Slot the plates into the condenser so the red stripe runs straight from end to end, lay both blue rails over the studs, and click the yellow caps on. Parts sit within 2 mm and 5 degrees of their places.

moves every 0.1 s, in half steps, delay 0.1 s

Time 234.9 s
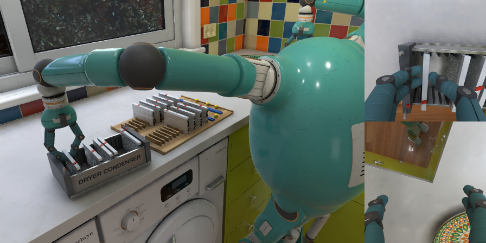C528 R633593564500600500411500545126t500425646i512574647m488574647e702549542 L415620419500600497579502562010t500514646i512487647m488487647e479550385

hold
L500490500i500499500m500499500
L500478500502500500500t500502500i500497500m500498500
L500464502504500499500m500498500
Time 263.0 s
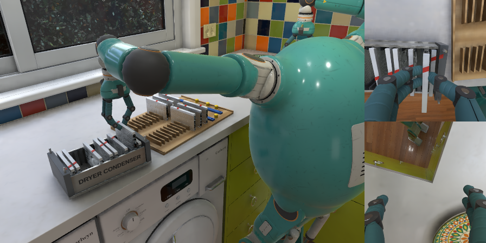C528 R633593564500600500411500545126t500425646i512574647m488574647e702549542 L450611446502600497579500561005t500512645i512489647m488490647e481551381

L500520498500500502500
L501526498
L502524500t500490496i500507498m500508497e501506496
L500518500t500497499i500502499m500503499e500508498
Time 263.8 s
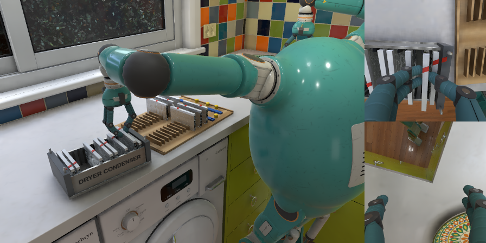C528 R633593564500600500411500545126t500425646i512574647m488574647e702549542 L450617446501600498580501561008t500513646i512488647m488488647e481552381

Lt500503500
Lt500503500
L500494500
L500484500t500502500m500499500
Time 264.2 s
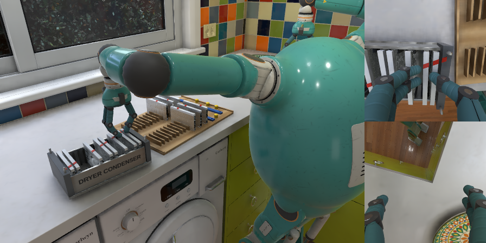C528 R633593564500600500411500545126t500425646i512574647m488574647e702549542 L450617446501600498580501560013t500516645i512485647m488486647e481552381

L503472503502498501500i500498499m500497499
L508464508505498503500
L525472527504498501500i500498500
L544488547502496500500m500499500
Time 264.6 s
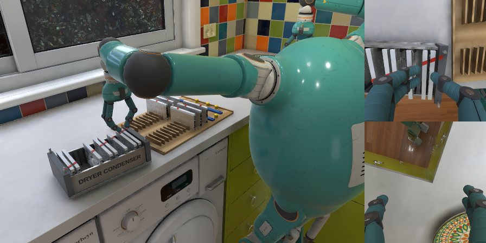C528 R633593564500600500411500545126t500425646i512574647m488574647e702549542 L451612447500600499579500561017t500518645i512484646m488484646e482552380

L559496564500494500500
L567500574500492500500
L570500576500492500500
L570500576500492500500
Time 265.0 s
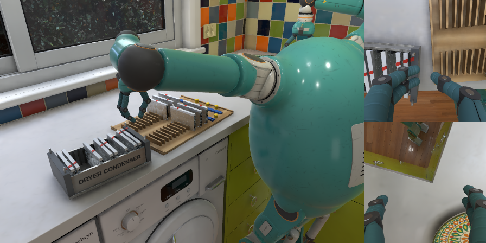C528 R633593564500600500411500545126t500425646i512574647m488574647e702549542 L462610459500600500577500564018t500518645i512483647m488483646e478550387

L572500575502492500500
L572500575502492500500
L570500578501492498500e475478586
L570500576500492498500e481472593
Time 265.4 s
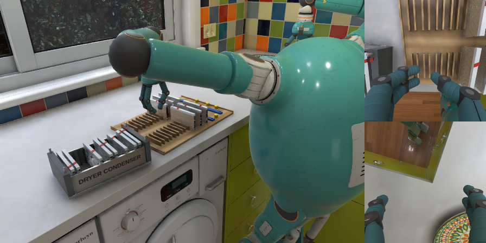C528 R633593564500600500411500545126t500425646i512574647m488574647e702549542 L477610476499600500573501569018t500518645i512483647m488483646e471547402

L562500569500494500500
L555502559500494500500
L539498544
L525500527
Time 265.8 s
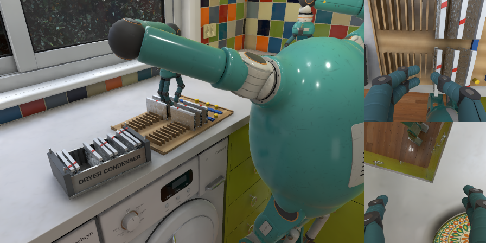C528 R633593564500600500411500545126t500425646i512574647m488574647e702549542 L491610491499600500569501572018t500518645i512483647m488483646e467542422

L513500513502498500500
hold
hold
hold
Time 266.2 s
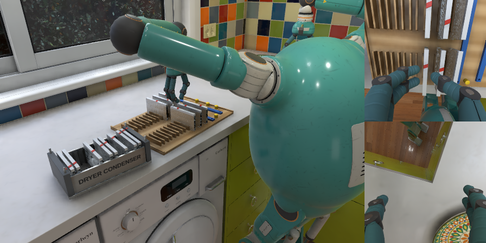C528 R633593564500600500411500545126t500425646i512574647m488574647e702549542 L495610495500600500568500573018t500518645i512483647m488483646e467541427

L498512500
L498524500
L500532500
L500536500
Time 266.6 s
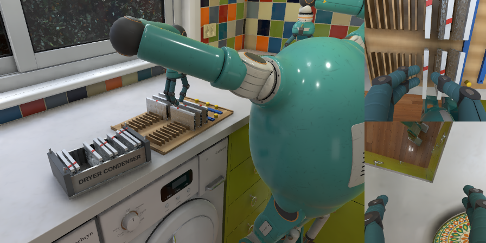C528 R633593564500600500411500545126t500425646i512574647m488574647e702549542 L494613495500600500568500573018t500518645i512483647m488483646e467542427

L500536500
L500530498t500496500i500504500m500504500
L500520500i500505500
L500512502t500496500i500505500m500504500
